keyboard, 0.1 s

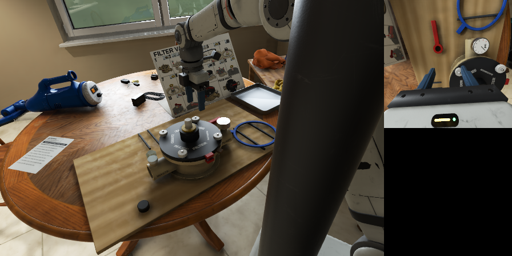R -23 368 676, -1 100 1, 52 1 -85, 64. Base. Camera 529, -6 57 82, 100 10 0

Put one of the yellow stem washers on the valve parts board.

> a3 r10 s18
